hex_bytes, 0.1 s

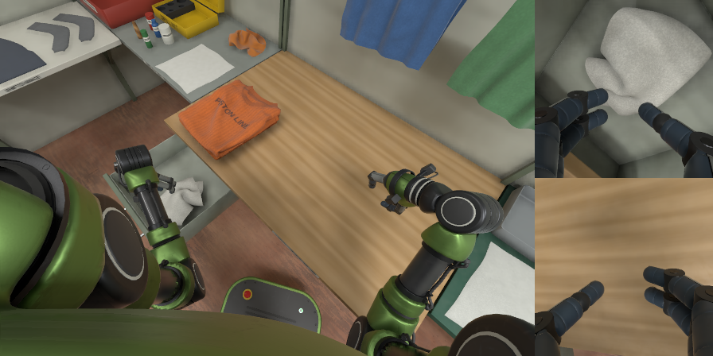R 306 576 283, 2 93 36, 66 26 -71, 39, tips 0 -28 145, 12 27 146, -12 28 147. L -367 758 392, 25 96 13, -97 24 9, 30, tips 0 23 145, 12 -24 147, -12 -23 147. Base. Head 15 60. Camera 1557, 0 87 50, 100 0 0

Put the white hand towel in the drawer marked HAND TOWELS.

800800800800800800B0C80080080080080080080080080083A81582C82E7F271BC36800800800800800800800800800800800800800800
